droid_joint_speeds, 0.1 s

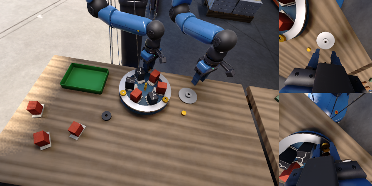R joints -53 2 97 0 -100 -166, 302 80 101, 0 0 -100, -63 77 0, 29. L joints 16 0 108 0 -108 -168, 418 310 147, 0 0 -100, -47 88 0, 40. Torso joints 825. Base. Camera 838 -37 673, -54 9 -83, 4 100 8

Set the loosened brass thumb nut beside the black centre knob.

[0.00, 0.01, 0.17, 0.00, -0.18, 0.00, 0.82, 0.00, 0.00, 0.00, 0.00, 0.00, 0.00, 0.58, 0.000, 0.000, 0.000, 0.00]
